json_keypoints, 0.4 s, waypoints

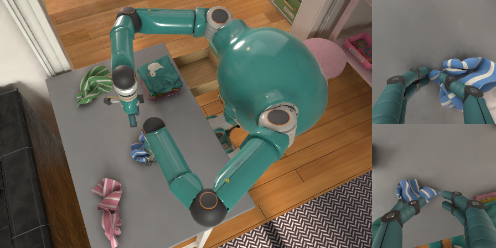R 498 -38 821, 0 0 -100, -21 -98 0, 30, tips 0 -24 146, 12 23 147, -12 23 147. L 449 97 717, -1 -1 -100, 75 -67 0, 17, tips 0 18 145, 12 -17 146, -12 -17 146. Base. Camera 516 537 1740, -18 -46 -87, -94 33 2
{"right": {"points": [497.3, -37.7, 941.0, 503.1, -13.5, 821.0, 492.6, -62.6, 821.1], "thumb": [0.0, -24.5, 145.5], "index": [11.5, 22.9, 146.9], "middle": [-11.5, 22.7, 146.6]}, "left": {"points": [450.5, 98.5, 836.8, 463.2, 84.9, 716.8, 435.3, 109.9, 716.9], "thumb": [0.0, 17.7, 144.9], "index": [11.5, -17.1, 146.4], "middle": [-11.5, -16.7, 146.5]}, "base": [0.0, 0.0, 0.000]}

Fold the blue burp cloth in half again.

{"right": {"points": [497.5, -37.7, 941.0, 503.4, -13.2, 821.0, 492.7, -62.8, 821.1], "thumb": [0.0, -24.3, 145.8], "index": [11.5, 23.0, 146.8], "middle": [-11.5, 23.8, 146.7]}, "left": {"points": [454.5, 94.7, 833.9, 461.2, 86.5, 713.8, 443.5, 102.3, 714.0], "thumb": [0.0, 11.0, 145.9], "index": [11.5, -9.4, 146.5], "middle": [-11.5, -8.6, 146.5]}, "base": [-0.1, 0.0, 0.000]}
